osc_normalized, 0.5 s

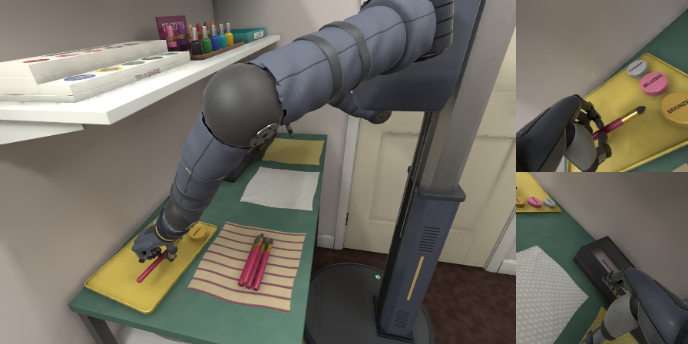R 384 -192 613, 0 0 -100, 99 16 0, 96, tips 15 -12 123, 21 106 124, 4 106 125, -13 107 122, -28 104 102. L 574 360 496, 6 -1 -100, -99 10 -7, 1, tips 18 -34 106, 19 -56 108, 6 -45 65, -10 -42 57, -22 -41 52. Base. Camera 184 770 1021, 24 -83 -50, -97 -25 -6

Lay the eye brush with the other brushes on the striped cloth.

[0.000, 0.000, 0.000, 0.000, 0.000, 0.000, -1.00, 0.000, 0.000, 0.000, 0.000, 0.000, 0.000, 0.000, 0.000, 0.000, 0.000, 0.000, 0.000, 0.000, 0.000, 0.000, -0.351, -0.098, 0.017, 0.000, -0.059, 0.026, 1.00, 0.000, 0.000, 0.000, 0.000, 0.000, 0.000, 0.000, 0.000, 0.000, 0.000, 0.000, 0.000, 0.000, 0.000, 0.000, 0.000, 0.000, 0.000]
